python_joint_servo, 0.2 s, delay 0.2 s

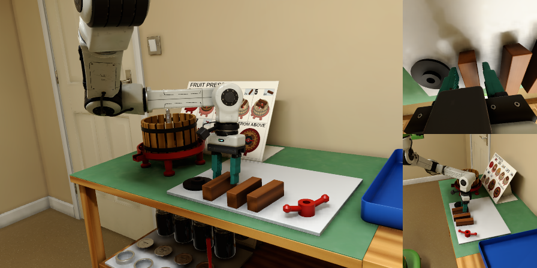R joints -67 58 105 108 -60 -93 -45, 657 12 44, -13 0 -99, -1 -100 0, 48. Torso joints 460. Base. Camera -77 -497 391, 76 61 -24, 61 -79 -7
arm.servo_j([-1.178, 1.008, 1.831, 1.887, -1.055, -1.622, -0.787])
arm.gripper.move(0.048)
torso.move(0.460)
base.move(0.000, 0.000, 0.000)

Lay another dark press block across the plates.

arm.servo_j([-1.177, 1.007, 1.831, 1.889, -1.054, -1.623, -0.789])
arm.gripper.move(0.008)
